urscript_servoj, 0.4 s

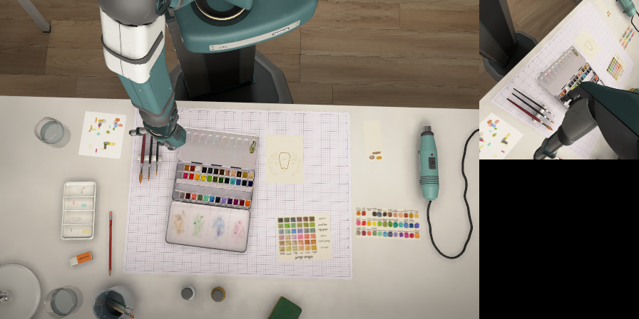R joints 44 34 142 -4 -111, 262 -244 912, -15 -63 -76, 38 67 -64, 72, tips 15 -13 123, 15 105 124, 6 44 74. Torso joints 754. Camera 573 -121 2021, -18 6 -98, 29 96 0
servoj([0.7621, 0.6012, 2.4732, -0.0768, -1.9296])
rq_move(64)
set_thumb([0.015, -0.013, 0.123])
set_index([0.015, 0.105, 0.124])
set_middle([0.006, 0.044, 0.074])
set_torso([0.754])

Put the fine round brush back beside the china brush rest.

halt
